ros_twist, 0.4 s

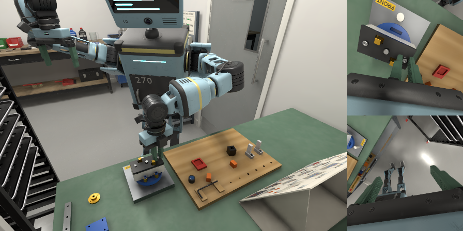R 410 -257 410, 0 0 -100, 0 -100 0, 110. L 533 140 115, 0 0 -100, -75 66 0, 14. Base. Camera 1008 296 603, -83 -16 -53, -19 98 0

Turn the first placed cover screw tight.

right_twist: {linear: {x: 0.000, y: 0.000, z: 0.000}, angular: {x: 0.00, y: 0.00, z: 0.00}}
right_gripper: {position: 0.110}
left_twist: {linear: {x: 0.000, y: 0.000, z: 0.000}, angular: {x: 0.00, y: 0.00, z: 0.01}}
left_gripper: {position: 0.000}
cmd_vel: {linear: {x: 0.000, y: 0.000}, angular: {z: 0.000}}
